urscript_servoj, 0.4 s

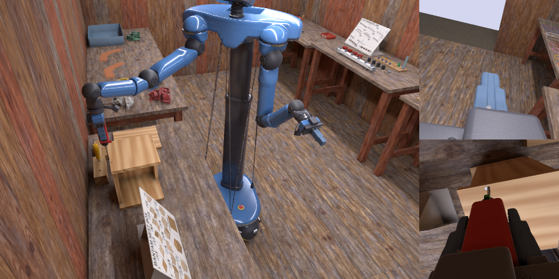R joints 16 74 33 1 -108 33, 729 -395 449, -2 2 -100, -75 -66 0, 46. L joints 47 -4 142 2 -64 -1, 405 553 470, 67 69 -27, 72 -70 0, 0. Torso joints 779. Base. Camera 1630 504 1300, -75 -30 -60, -38 92 2
servoj([0.2756, 1.2892, 0.5817, 0.0162, -1.8878, 0.5746]) # right
rq_move(130) # right
servoj([0.8242, -0.0674, 2.4807, 0.0274, -1.1120, -0.0204]) # left
rq_move(255) # left
set_torso([0.779])
set_base([0.000, 0.000, 0.0000])

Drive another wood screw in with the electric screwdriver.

servoj([0.4090, 1.2357, 0.6484, 0.0109, -1.9347, 0.4312]) # right
rq_move(157) # right
servoj([0.8221, -0.0703, 2.4777, 0.0253, -1.1069, -0.0196]) # left
set_base([-0.001, 0.000, 0.0003])
